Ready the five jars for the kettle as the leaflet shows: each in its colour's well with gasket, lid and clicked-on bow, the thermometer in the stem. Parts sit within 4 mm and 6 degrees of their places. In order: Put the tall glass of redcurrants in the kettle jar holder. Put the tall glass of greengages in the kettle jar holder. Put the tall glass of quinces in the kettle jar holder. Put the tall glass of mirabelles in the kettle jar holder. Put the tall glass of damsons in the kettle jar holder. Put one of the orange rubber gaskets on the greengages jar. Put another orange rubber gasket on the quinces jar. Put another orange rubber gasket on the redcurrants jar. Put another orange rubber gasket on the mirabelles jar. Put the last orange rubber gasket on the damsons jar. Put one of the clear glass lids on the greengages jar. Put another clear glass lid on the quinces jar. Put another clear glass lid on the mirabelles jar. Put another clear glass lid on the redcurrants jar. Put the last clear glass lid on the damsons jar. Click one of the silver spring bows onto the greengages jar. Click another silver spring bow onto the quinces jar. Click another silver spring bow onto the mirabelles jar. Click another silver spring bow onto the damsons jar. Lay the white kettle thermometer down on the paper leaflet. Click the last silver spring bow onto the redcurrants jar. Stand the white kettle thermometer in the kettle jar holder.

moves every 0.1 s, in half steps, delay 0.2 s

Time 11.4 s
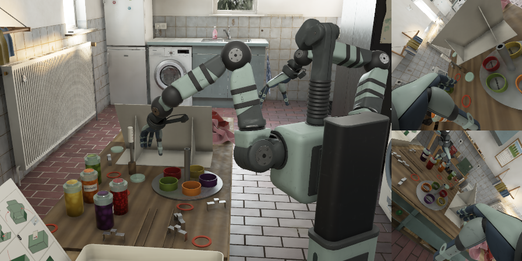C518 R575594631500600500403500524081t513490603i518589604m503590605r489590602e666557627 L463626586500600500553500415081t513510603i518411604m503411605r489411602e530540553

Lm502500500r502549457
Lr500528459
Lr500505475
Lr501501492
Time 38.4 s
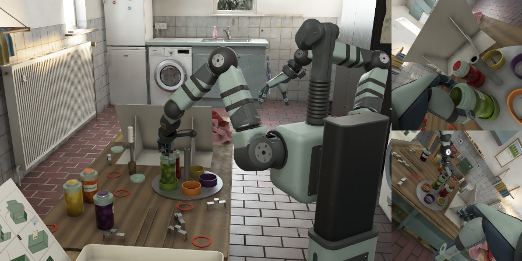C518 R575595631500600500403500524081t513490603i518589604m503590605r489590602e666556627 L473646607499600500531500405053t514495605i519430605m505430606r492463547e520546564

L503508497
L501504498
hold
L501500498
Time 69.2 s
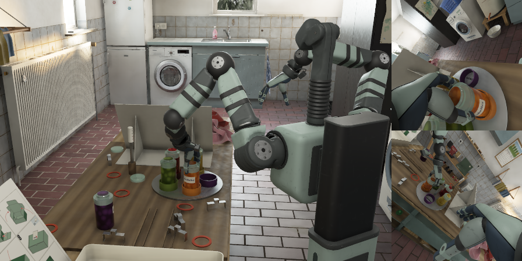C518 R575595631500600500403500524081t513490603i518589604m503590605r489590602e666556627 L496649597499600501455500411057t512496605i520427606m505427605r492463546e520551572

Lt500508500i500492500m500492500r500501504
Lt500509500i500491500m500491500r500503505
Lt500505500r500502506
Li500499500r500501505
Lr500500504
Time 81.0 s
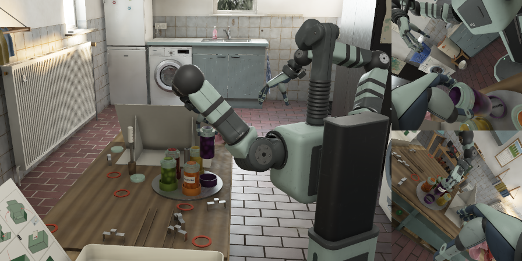C518 R575595631500600500403500524081t513490603i518589604m503590605r489590602e666557627 L511626616500600499405500469052t513493605i520428605m505428605r492465547e495556542

L503540497
L501524498
L501512498
hold
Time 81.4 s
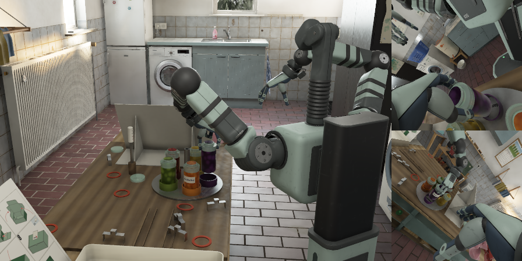C518 R575595631500600500403500524081t513490603i518589604m503590605r489590602e666557627 L512637615500600499405500469052t513493605i520428605m505428605r492465547e493558545

hold
hold
hold
hold
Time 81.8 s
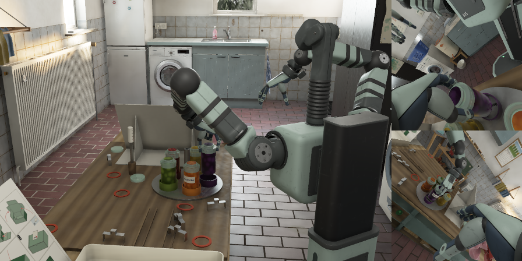C518 R575594631500600500403500524081t513490603i518589604m503590605r489590602e666557627 L512637615500600499405500469052t513493605i520428605m505428605r492465547e493559545

hold
hold
hold
L501498498
hold
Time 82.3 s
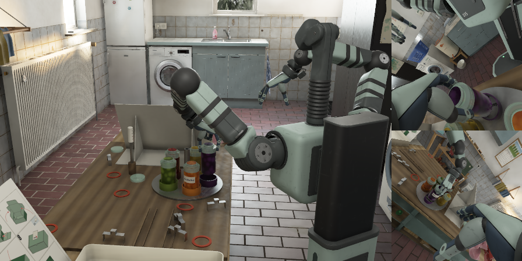C518 R575595631500600500403500524081t513490603i518589604m503590605r489590602e666557627 L512637615500600499405500469052t513493605i520428605m505428605r492465547e493559545

hold
hold
L501504498
L502512496
L502522496
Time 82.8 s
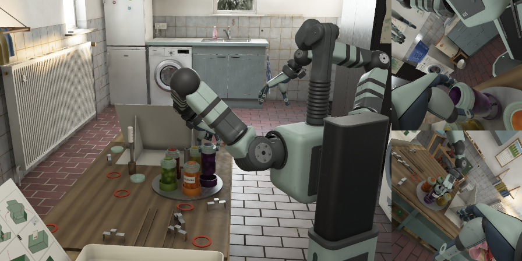C518 R575595631500600500403500524081t513490603i518589604m503590605r489590602e666557627 L512638615500600500405500469052t513493605i520428605m505428605r492465547e493559545

L502530496497500501500
L501530498
L501524498
L501518498
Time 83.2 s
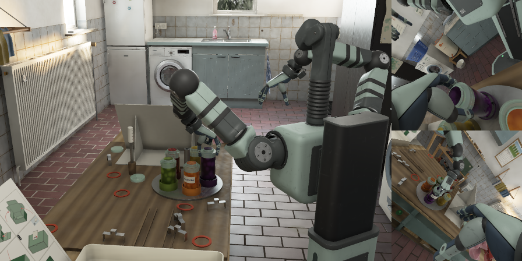C518 R575594631500600500403500524081t513490603i518589604m503590605r489590602e666557627 L512644615500600498405499469052t513493605i520428605m505428605r492465547e492560549

L503514499
L503510499
L503504499
L501500498
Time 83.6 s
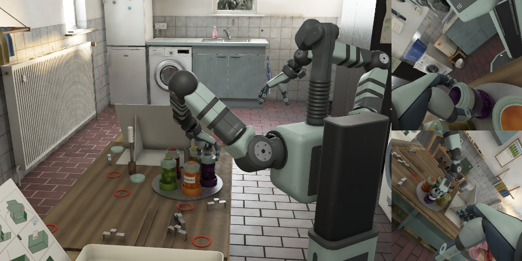C518 R575594631500600500403500524081t513490603i518589604m503590605r489590602e666557627 L512649615500600498405499469052t513493605i520428605m505428605r492465547e491562550

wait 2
L503502499t501477497i499512499m501511499r500499500
Lt500492500i500504500m500504500
Lt500501500i500499500m500499500r500501500
Lr500501500
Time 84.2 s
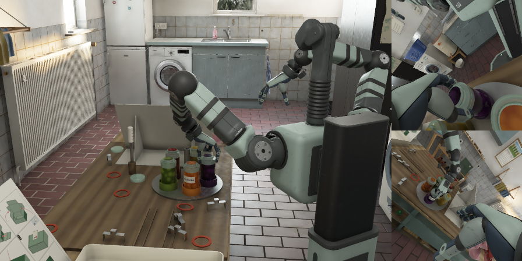C518 R575594631500600500403500524081t513490603i518589604m503590605r489590602e666557627 L512649615500600498405500469053t513493605i520428605m505428605r492464547e491562550

Li500499500m500499500
Lt500499500i500499500m500499500
Lt500502500i500497500m500497500
Lt500507500i500493500m500494500r500500502
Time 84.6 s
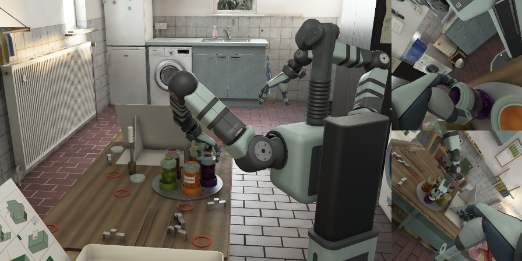C518 R575595631500600500403500524081t513490603i518589604m503590605r489590602e666557627 L512649615500600498405499469057t513495605i520426605m505426605r492465547e491562551

Lt500511499i500491500m500491500r500501505
Lt500508500i500492500m500492500r500501506
Lt500504500i500497500m500496500
L501498498t500500501r500500504
L501496498t500499500
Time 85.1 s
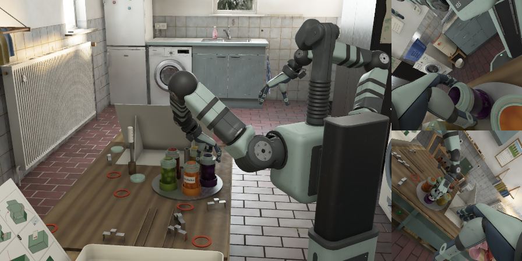C518 R575594631500600500403500524081t513490603i518589604m503590605r489590602e666557627 L512649615500600498405499469076t513505604i520416605m505417605r492466552e491562551

L501492498
L501484498
L503474499
L503468497
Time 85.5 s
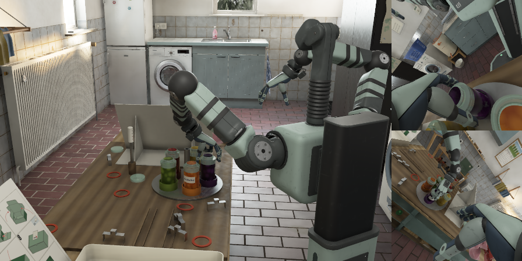C518 R575595631500600500403500524081t513490603i518589604m503590605r489590602e666557627 L512648615500600498405499469075t513504605i520417606m505417605r492466555e491561550

L501472498
L501480498
L503490499
L503496499
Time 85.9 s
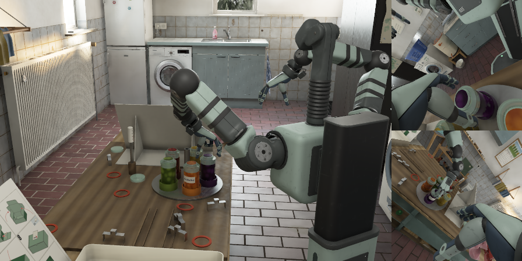C518 R575594631500600500403500524081t513490603i518589604m503590605r489590602e666557627 L512643615500600498405499469075t513504604i520417606m505417605r492466555e493559547

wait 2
Li499500500m500501500
Lt500501500i498498500m500512499
Lt500504499i495496499m499535486
Lt500505499i494495498m500541470
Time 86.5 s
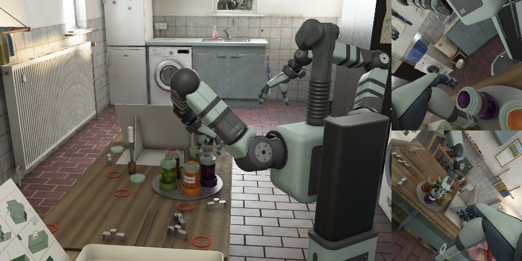C518 R575594631500600500403500524081t513490603i518589604m503590605r489590602e666557627 L512642615500600498405499469075t513504604i520417606m505418605r492466555e493559547

Lt500505499i495496498m501532460
hold
hold
hold
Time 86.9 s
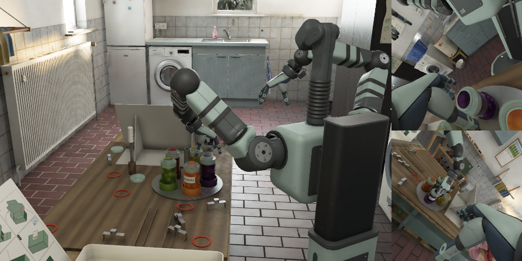C518 R575594631500600500403500524081t513490603i518589604m503590605r489590602e666557627 L512642615500600498405499469061t513510603i514412604m505461571r492466555e493559547

hold
Lm500500499
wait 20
L507488505500496500500t500493501i499509500e495504496
L511476511500490500500t500490498i499513495
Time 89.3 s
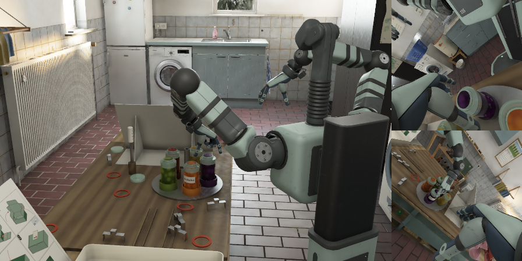C518 R575594631500600500403500524081t513490603i518589604m503590605r489590602e666557627 L512642615500600498405499469061t513511603i513411603m505463562r492466555e493559547

L506466516502484501500t500487494i500515491
L499458517502476501500t500488488i500511488
L488454514501470498500t500489488i501510492
L474454511501466498500t501489492i501510496
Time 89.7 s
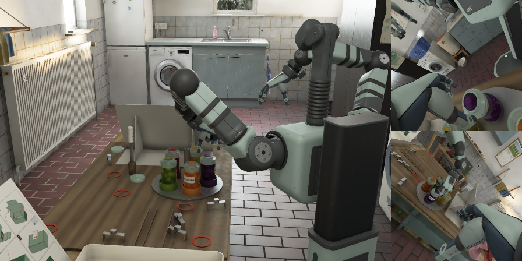C518 R575594631500600500403500524081t513490603i518589604m503590605r489590602e666557627 L513636618500600499408499460041t513498601i513427597m505463562r492466555e493559544

L460456507500464500500t501489496i501510499
L451460503500464500500t501490499i501508500
L444466500500464500500t501491500
L439470496500464500500t500497500i500501500
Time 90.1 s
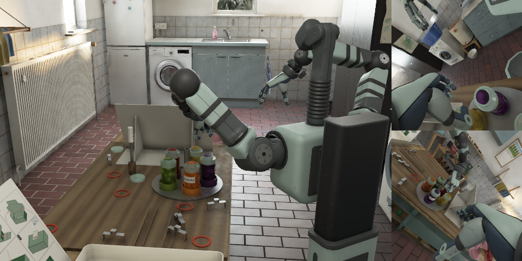C518 R575594631500600500403500524081t513490603i518589604m503590605r489590602e666557627 L506627620501600499422500438021t514485591i514439592m505463562r492466555e493558538

L433470494500464500500t500501499i501504498m500500499r500500499
L428472491500464500500t499505500i500501500m500501500r500500501
L424476490499464502500t500501500i500502500m500501500
L420478488499464502500t500497500m500500501r500500501
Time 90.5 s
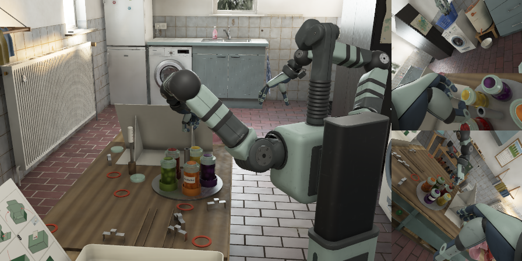C518 R575594631500600500403500524081t513490603i518589604m503590605r489590602e666557627 L491620620502600499442500419015t514481590i515443591m505463562r492466555e493558533

L417480485502464501500
L416484484502464501500t500498499i500502499
L411488480500462500500t501493498i502508497m500500498r500500498
L407490479499462502500t500498500i500500501m500500499r500500499
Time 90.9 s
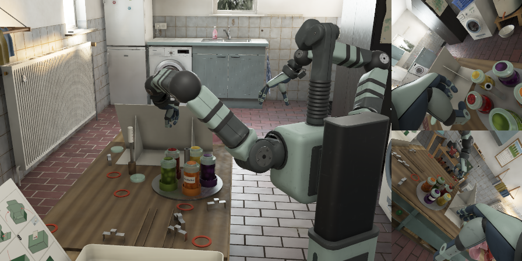C518 R575595631500600500403500524081t513490603i518589604m503590605r489590602e666557627 L473616617502600500467500406013t514479590i514444591m505464563r492466556e493559530

L406494476499464502500t500496499i500503499m500500499r500500499
L405498473500464500500t500502501i499496502m500500501r500500501
L403502468500464500500
L405508462499464502500t500502501
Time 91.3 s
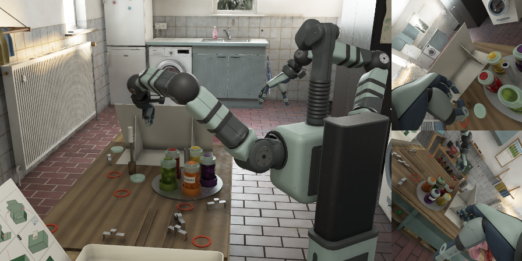C518 R575594631500600500403500524081t513490603i518589604m503590605r489590602e666557627 L452615613502600500495500400007t514475589i515447590m505464561r492466555e491561531

L409514458499464502500
L415520456502464501500
L421524452501464503500
L427526448499464502500
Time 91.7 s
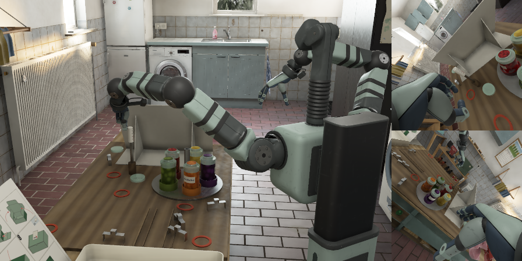C518 R575594631500600500403500524081t513490603i518589604m503590605r489590602e666557627 L430617604502600500522499403010t514477590i515444592m505464562r492466556e487565533

L434528444499464502500e482526492
L441532443500462500500
L448532443500462500500
L452530443499464502500
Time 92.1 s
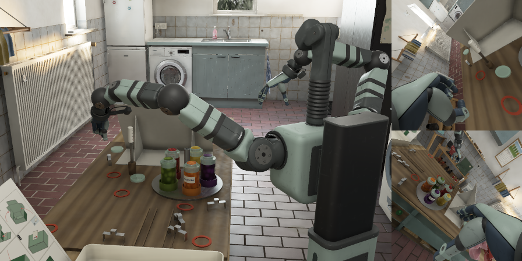C518 R575594631500600500403500524081t513490603i518589604m503590605r489590602e666557627 L414624593501600500548499412010t514477590i515444592m505464562r492466556e483570531

L455530442499464502500
L457530441499464502500
L461532443500464500500
L464530441500462500500
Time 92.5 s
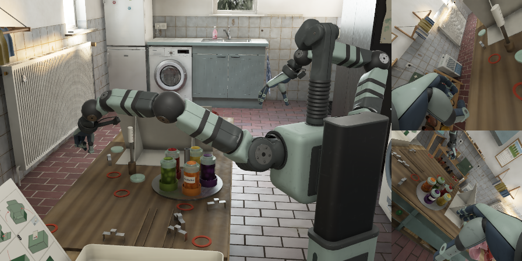C518 R575594631500600500403500524081t513490603i518589604m503590605r489590602e666557627 L403632580501600500571499429010t514477590i515444592m505464562r492466556e481574528

L466532442500462500500
L467530445499464502500
L469532446499464502500
L469530446500464500500
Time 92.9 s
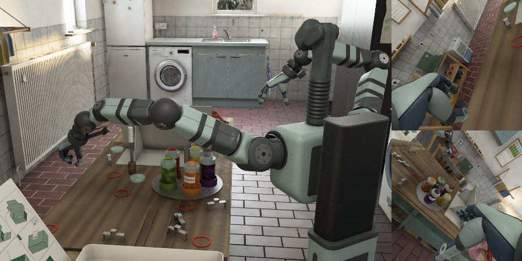C518 R575594631500600500403500524081t513490603i518589604m503590605r489590602e666557627 L394639567501600500588499452010t514477590i515444592m505464562r492466556e479579527

L469532444500464500500
L471532445500464500500
L473534445500464500500
L473536445499464502500
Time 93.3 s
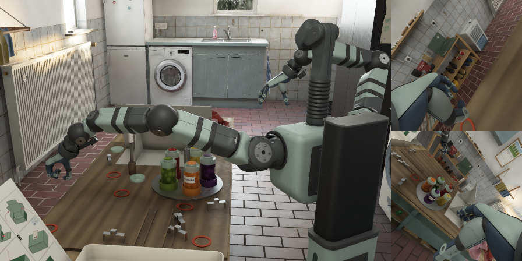C518 R575594631500600500403500524081t513490603i518589604m503590605r489590602e666557627 L387647555501600500598499478010t514477590i515444592m505464562r492466556e476584529

L475538446499464502500
L477542447500464500500
L480544448500466500500
L487544453500472500500
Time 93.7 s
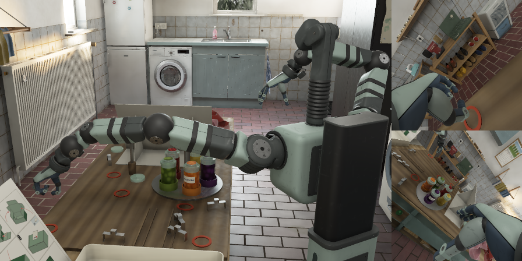C518 R575594631500600500403500524081t513490603i518589604m503590605r489590602e666557627 L380655543501600500600499506010t514477590i515444592m505464562r492466556e473593534

L492538462500478500500
L496530472499484502500
L501520483499490502500
L504512491
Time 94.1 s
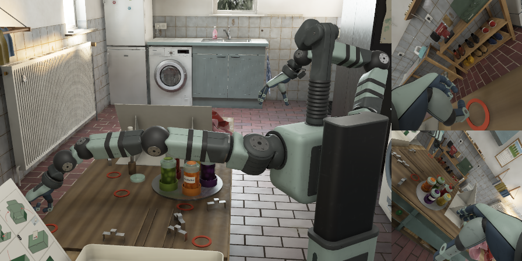C518 R575594631500600500403500524081t513490603i518589604m503590605r489590602e666557627 L377665533501600500597499526010t514477590i515444592m505464562r492466556e471603537

L504504495500498500500
hold
hold
hold
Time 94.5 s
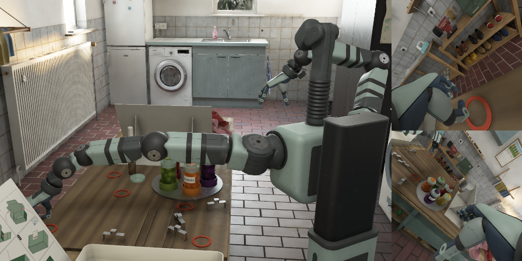C518 R575594631500600500403500524081t513490603i518589604m503590605r489590602e666557627 L376667531501600500595499530010t514477590i515444592m505464562r492466556e471605538

hold
hold
L506496500
hold
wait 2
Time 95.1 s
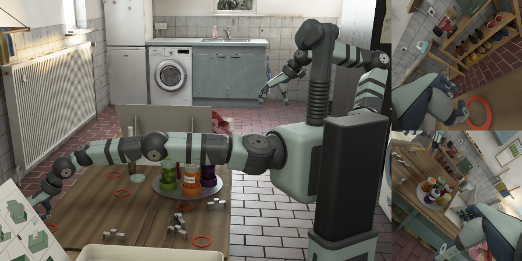C518 R575594631500600500403500524081t513490603i518589604m503590605r489590602e666557627 L377667532501600500596499529010t514477590i515444592m505464562r492466556e471605537

hold
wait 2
L505506498
L506516496
L504526495
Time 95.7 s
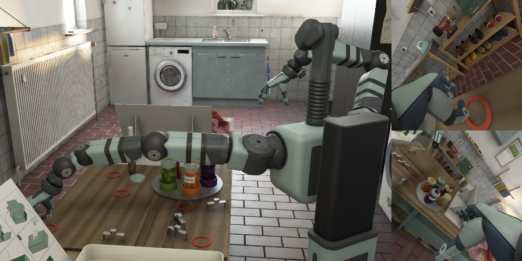C518 R575594631500600500403500524081t513490603i518589604m503590605r489590602e666557627 L377668532501600500596499530010t514477590i515444592m505464562r492466556e471605537

L503530497
L505528498499498502500
L504520500
L504512500500500500500
